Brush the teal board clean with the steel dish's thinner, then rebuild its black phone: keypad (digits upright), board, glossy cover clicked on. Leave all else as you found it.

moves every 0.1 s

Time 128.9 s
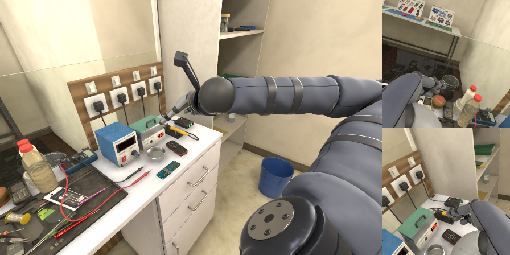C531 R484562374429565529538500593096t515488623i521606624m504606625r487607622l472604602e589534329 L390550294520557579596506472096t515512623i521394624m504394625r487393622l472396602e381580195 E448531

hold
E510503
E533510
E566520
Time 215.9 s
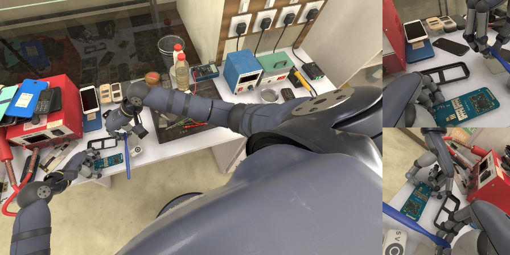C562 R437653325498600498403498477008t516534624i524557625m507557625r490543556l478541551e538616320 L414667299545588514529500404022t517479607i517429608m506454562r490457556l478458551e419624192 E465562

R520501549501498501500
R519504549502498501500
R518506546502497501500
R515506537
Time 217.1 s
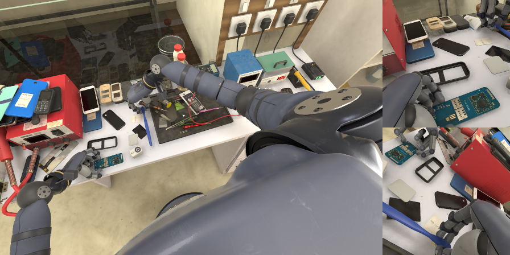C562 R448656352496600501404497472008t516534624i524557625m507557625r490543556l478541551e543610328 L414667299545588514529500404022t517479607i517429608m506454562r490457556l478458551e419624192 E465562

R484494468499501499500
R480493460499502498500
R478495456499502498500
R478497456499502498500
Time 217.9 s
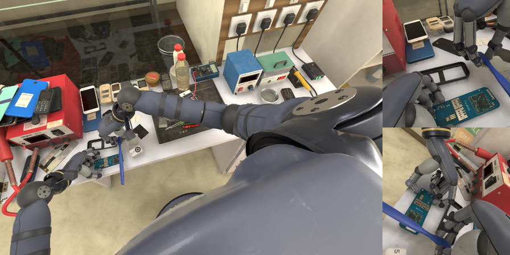C562 R430655316501600498403501477008t516534624i524557625m507557625r490543556l478541551e530617317 L414667299545588514529500404022t517479607i517429608m506454562r490457556l478458551e419624192 E465562

R481510464499502499500
R486512472499501499500
R493513484
R498512494
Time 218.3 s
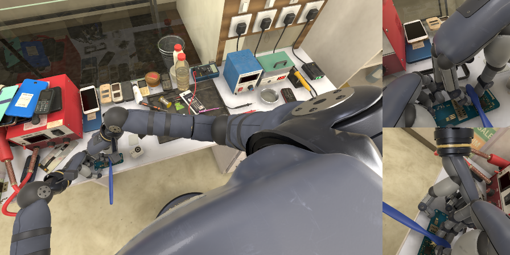C562 R424660303503600497402502479008t516534624i524557625m507557625r490543556l478541551e524620311 L414667299545588514529500404022t517479607i517429608m506454562r490457556l478458551e419624192 E465562

R500508499
R500505501
R499503505
R498503508
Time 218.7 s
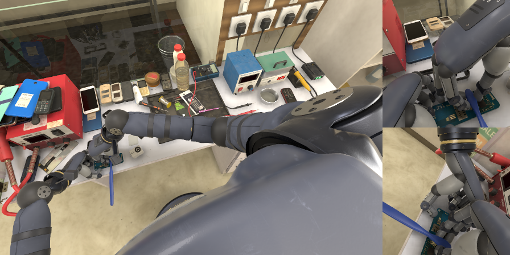C562 R423661304502600497402501479008t516534624i524557625m507557625r490543556l478541551e524620310 L414667299545588514530500404022t517479607i517429608m506454562r490457556l478458551e419624192 E465562

R499503504m499494498
R501503498
R503503495
R504503494
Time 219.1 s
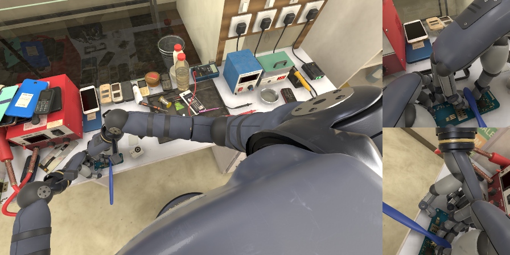C562 R423661303502600497402501479008t515534624i524557625m506558625r490543556l478541551e524620310 L414667299545588514529500404022t517479607i517429608m506454562r490457556l478458551e419624192 E465562

R503503499
R501503504500500499500
R499503507
R498503507
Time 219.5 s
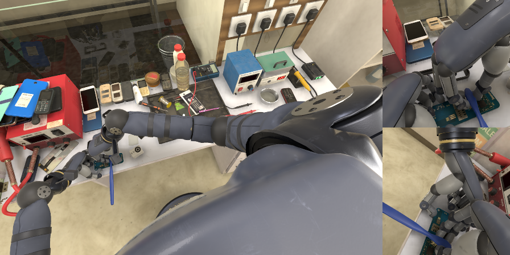C562 R423661304502600497402501479008t515535624i524557625m506558625r490543556l478541551e524620310 L414667299545588514530500404022t517479607i517429608m506454562r490457556l478458551e419624192 E465562

R500503503
R502503498
R503503495
R503503494
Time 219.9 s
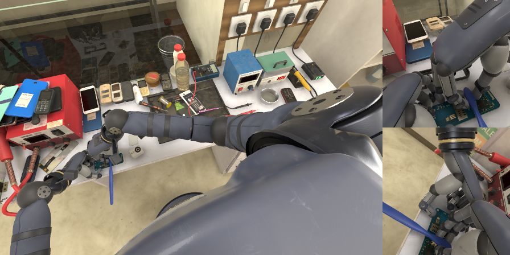C562 R423661303502600497402501479008t515535624i524557625m506558625r490543556l478541551e524620310 L414667299545588514529500404022t517479607i517429608m506454562r490457556l478458551e419624192 E465562

R502503499
R501503504
R499503507
R498503507
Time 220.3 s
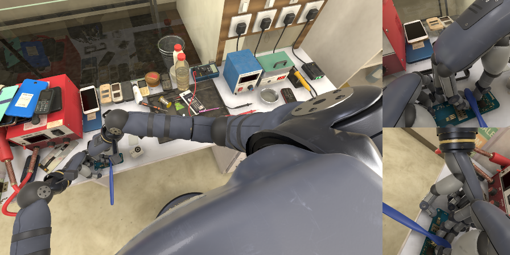C562 R423661304502600497402501479008t515535624i524557625m506558625r490543556l478541551e524620310 L414667299545588514530500404022t517479607i517429608m506454562r490457556l478458551e419624192 E465562

R499503502
R501503497
R502503495
R503503495
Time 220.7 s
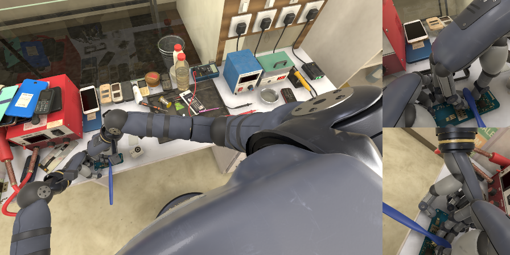C562 R423661303502600497402501479008t515535624i524557625m506558625r490543556l478541551e524620310 L414667299545588514530500404022t517479607i517429608m506454562r490457556l478458551e419624192 E465562

R502503499
R501503504
R499503506
R498503507
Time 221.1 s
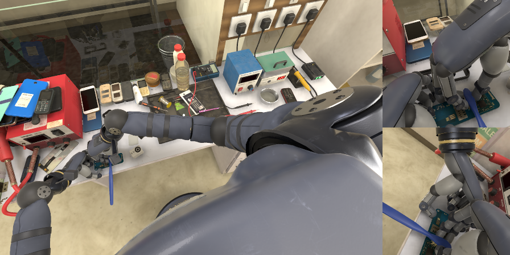C562 R423661304502600497402501479008t515534624i524557625m506558625r490543556l478541551e523620310 L414667299545588514530500404022t517479607i517429608m506454562r490457556l478458551e419624192 E465562

R499503502
R501503497
R503503494
R503503495
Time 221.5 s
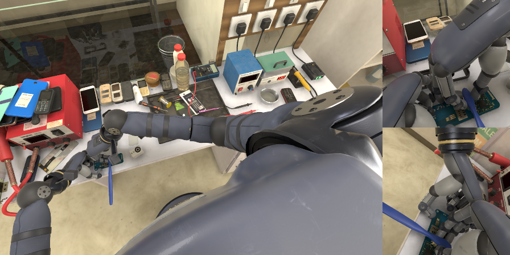C562 R422661303502600497402501479008t515535624i524557625m506558625r490543556l478541551e523620310 L414667299545588514529500404022t517479607i517429608m506454562r490457556l478458551e419624192 E465562

R502503500
R501503504
R500501505
R500498505
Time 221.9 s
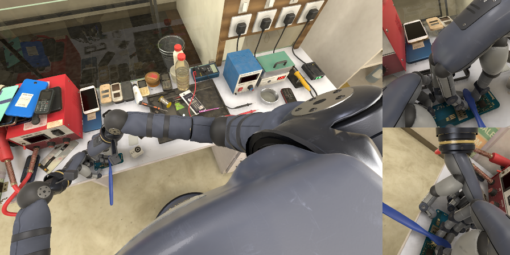C562 R423661304502600497402501479008t515535624i524557625m506558625r490543556l478541551e523620310 L414667299545588514530500404022t517479607i517429608m506454562r490457556l478458551e419624192 E465562

R502492507
R505485513
R513484526501499501500
R520488538501497502500
